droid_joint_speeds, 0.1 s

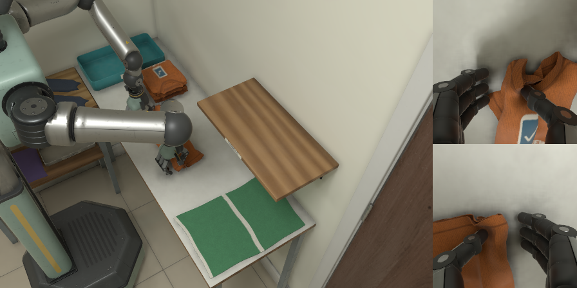R joints 84 31 -124 100 -54 -12 -23, 456 -179 781, 1 -1 -100, -100 0 -1, 45, tips 0 -34 145, 23 27 146, 0 29 147, -23 31 147. L joints 85 20 -125 97 -53 -10 -13, 454 109 780, 1 0 -100, 100 2 1, 46, tips 0 33 145, 23 -31 147, 0 -32 146, -23 -29 147. Torso joints 796. Base. Camera 80 -1090 2130, 33 53 -78, 85 -52 1

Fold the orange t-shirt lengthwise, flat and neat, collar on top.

[-0.01, 0.03, 0.00, 0.05, 0.00, -0.04, 0.02, 0.57, 0.000, 0.033, 0.009, 0.000, 0.000, 0.000, 0.000, 0.000, 0.000, 0.000, 0.000, 0.000, 0.00, 0.02, 0.00, 0.07, -0.01, -0.04, 0.04, 0.51, 0.000, 0.012, -0.001, 0.000, 0.000, 0.000, 0.000, 0.000, 0.000, 0.000, 0.000, 0.000, 0.001, 0.000, 0.000, 0.00]
